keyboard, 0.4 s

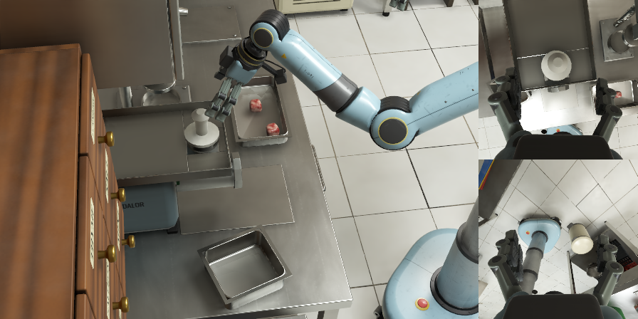R 506 1234 1670, 0 100 0, 61 0 79, 104. L -48 1085 1097, -50 87 3, 5 0 100, 104. Camera 2333, 0 76 64, 100 -1 0

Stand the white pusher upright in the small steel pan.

L> a18 f31 w1 x36
